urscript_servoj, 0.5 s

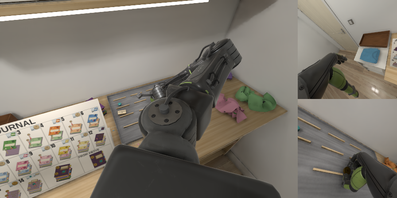R joints 77 115 -127 108 20 -40 111, 163 -638 8, 0 0 -100, 36 -93 0, 12, tips 18 27 106, 18 66 108, 6 43 74, -10 40 66, -21 39 60. L joints 126 44 -82 87 89 -98 44, 497 221 524, 0 0 -100, -100 0 0, 96, tips 15 12 123, 21 -106 124, 4 -106 125, -13 -107 122, -28 -104 102. Torso joints 451. Base. Head -75 45. Camera 42 -81 623, 18 -69 -70, -97 -26 0
servoj([1.3401, 2.0074, -2.2187, 1.8826, 0.3474, -0.6999, 1.9287]) # right
rq_move(223) # right
set_thumb([0.018, 0.027, 0.106]) # right
set_index([0.018, 0.066, 0.108]) # right
set_middle([0.006, 0.043, 0.074]) # right
set_ring([-0.010, 0.040, 0.066]) # right
set_little([-0.021, 0.039, 0.060]) # right
servoj([2.1976, 0.7595, -1.4266, 1.5217, 1.5516, -1.7019, 0.7612]) # left
rq_move(0) # left
set_thumb([0.015, 0.012, 0.123]) # left
set_index([0.021, -0.106, 0.124]) # left
set_middle([0.004, -0.106, 0.125]) # left
set_ring([-0.013, -0.107, 0.122]) # left
set_little([-0.028, -0.104, 0.102]) # left
set_torso([0.451])
set_base([0.000, 0.000, 0.0000])
set_head([-1.3092, 0.7794])

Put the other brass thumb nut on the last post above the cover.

rq_move(255) # right
set_thumb([0.017, 0.031, 0.105]) # right
set_index([0.019, 0.060, 0.106]) # right
set_middle([0.006, 0.043, 0.071]) # right
set_ring([-0.010, 0.040, 0.063]) # right
set_little([-0.021, 0.039, 0.057]) # right
set_base([0.000, 0.000, -0.0005])
